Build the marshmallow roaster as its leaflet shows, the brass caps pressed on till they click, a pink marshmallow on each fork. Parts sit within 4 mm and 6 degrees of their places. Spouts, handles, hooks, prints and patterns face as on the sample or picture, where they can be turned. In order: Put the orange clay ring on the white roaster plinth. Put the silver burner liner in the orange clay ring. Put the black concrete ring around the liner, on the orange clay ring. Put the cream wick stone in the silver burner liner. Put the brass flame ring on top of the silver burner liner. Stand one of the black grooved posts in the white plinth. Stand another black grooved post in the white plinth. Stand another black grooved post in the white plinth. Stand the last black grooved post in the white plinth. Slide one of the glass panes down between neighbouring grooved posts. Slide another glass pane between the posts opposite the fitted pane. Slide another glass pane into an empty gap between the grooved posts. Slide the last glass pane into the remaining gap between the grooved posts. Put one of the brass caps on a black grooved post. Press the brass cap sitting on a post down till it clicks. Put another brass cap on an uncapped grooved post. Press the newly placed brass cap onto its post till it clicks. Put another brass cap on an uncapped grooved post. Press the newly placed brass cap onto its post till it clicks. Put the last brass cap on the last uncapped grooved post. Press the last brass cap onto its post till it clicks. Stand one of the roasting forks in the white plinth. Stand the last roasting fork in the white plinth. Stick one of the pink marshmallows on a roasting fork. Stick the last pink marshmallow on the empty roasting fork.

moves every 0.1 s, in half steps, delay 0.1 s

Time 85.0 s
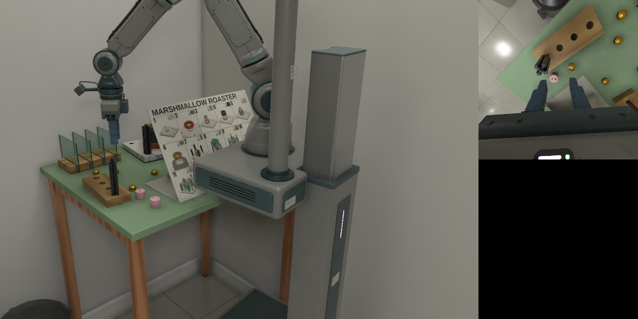C522 R412612548500600501480499598035e477494555

R497528463499484502500
R499528486
hold
R500506500
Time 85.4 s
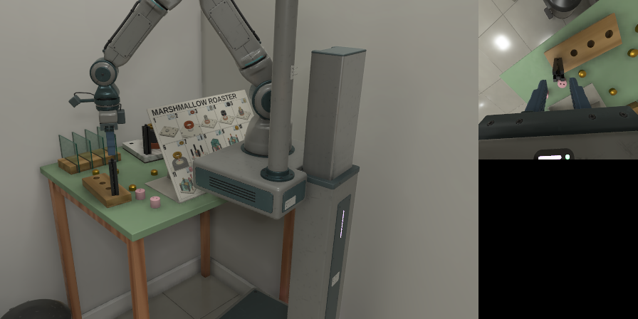C522 R412617543499600500473500596035e474496554

hold
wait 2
R499514502
R499528502500502497500
R499542502
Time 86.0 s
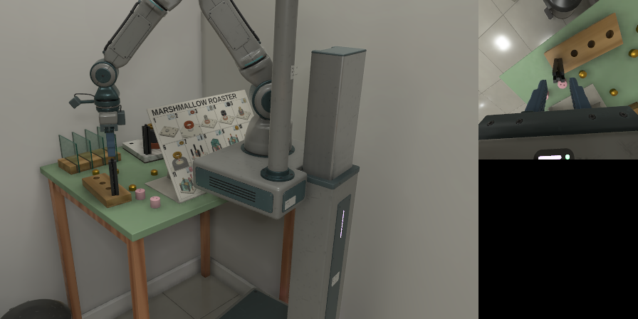C522 R412618543499600500473500596035e473497554

R497546500
R502546501
R500540500
R500528500
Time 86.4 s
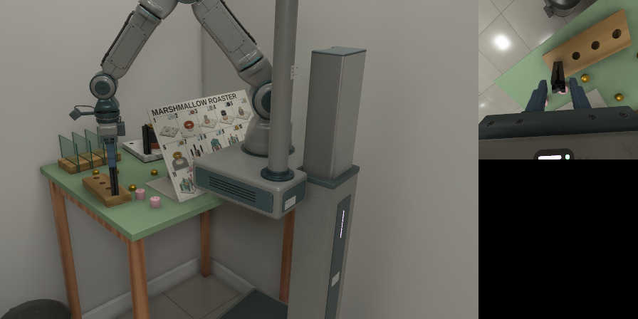C522 R412627543501600500474500596035e466502553

R500518500
R500508500
hold
hold
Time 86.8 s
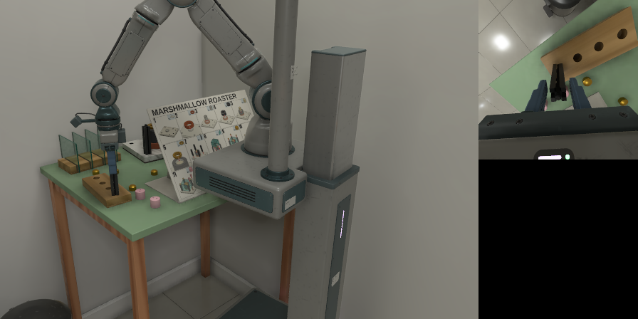C522 R411631543501600500474500596035e464503553

R502500501500500500464
hold
hold
R500500500
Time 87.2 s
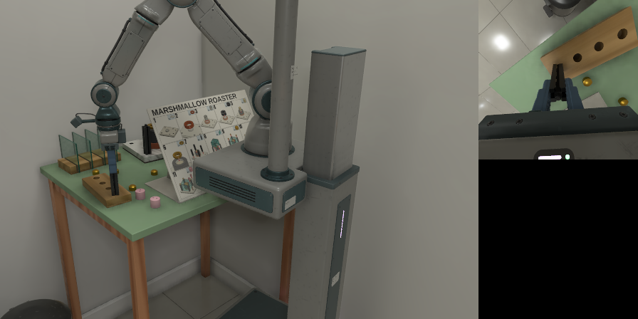C522 R412631543501600500474500596021e464503553

R500498500
R500490500
R500480500
R500462500
R499450507
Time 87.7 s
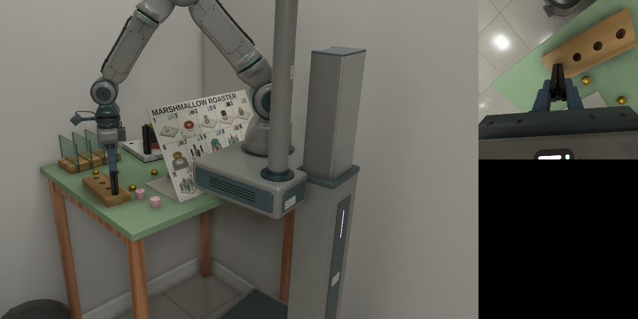C522 R412628543501600500474500596021e465503553

R495444530500508500500
R493446557500516500500
R489456586500526500500
R488468603500530500500
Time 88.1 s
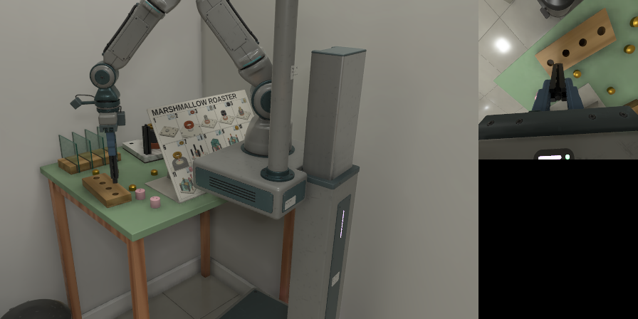C522 R410617553500600500483500599021e472497558

R486480612500532500500
R486488615500532500500
R487496613500534500500
R486500615500534500500
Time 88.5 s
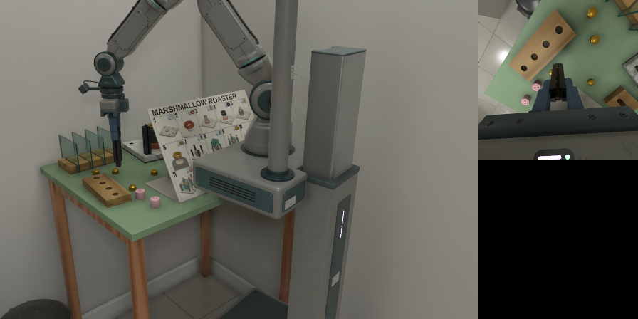C522 R407614575501600500506500600021e472498566

R486502615500532500500
R484502613502532501500
R486502612502532501500
R486502612500534500500
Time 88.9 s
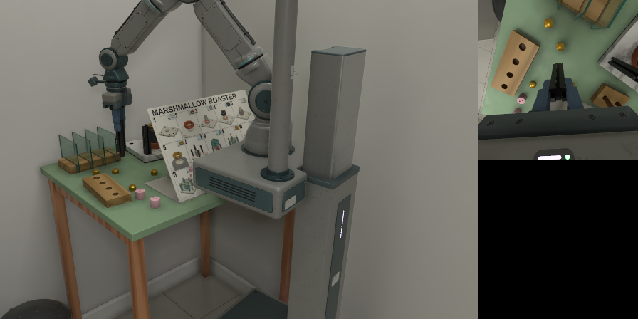C522 R404615598500600500528500596021e468502574

R486504615500534500500
R486506615501534498500
R487506613502532501500
R486506612502532501500
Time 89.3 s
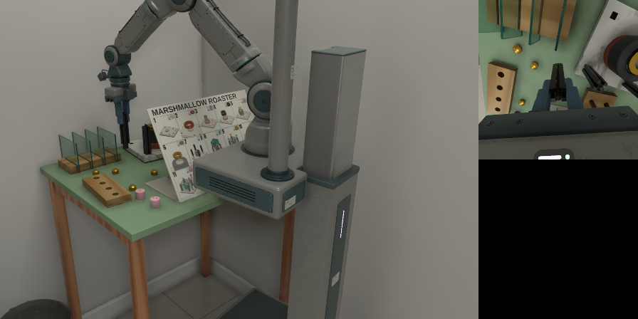C522 R401616621501600499550500587021e463509584

R486508615502532501500
R486512612500532500500
R486514612500532500500
R487516607500532500500
